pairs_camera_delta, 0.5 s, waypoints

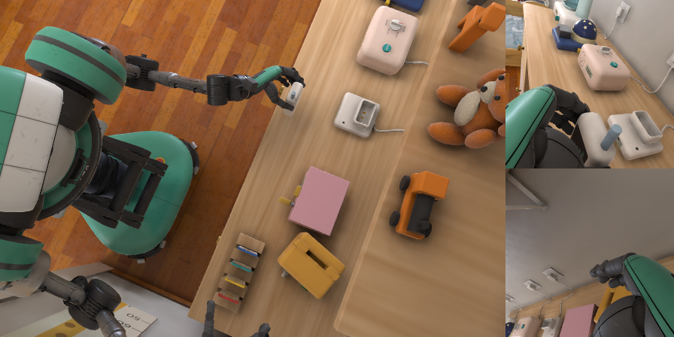R -29 294 736, 38 -86 33, 91 42 4, 96, tips 15 -12 123, 21 106 124, 4 106 125, -13 107 122, -28 104 102. L 112 -195 998, 75 44 50, -42 89 -16, 54, tips 16 -12 124, 20 -81 125, 4 -81 125, -13 -81 122, -27 -77 109. Camera 1089, 0 -16 -99

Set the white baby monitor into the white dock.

R: position x=+0 y=+0 z=+0 | L: position x=+73 y=-1 z=-68 rotation rx=-0.1 ry=+0.0 rz=-0.2 grip=-14 thumb thumb_x=+3 thumb_y=-43 thumb_z=-13 index index_x=+0 index_y=+25 index_z=-6 middle middle_x=+1 middle_y=+13 middle_z=-3 ring ring_x=+1 ring_y=+5 ring_z=-1 little little_x=+0 little_y=+0 little_z=+0
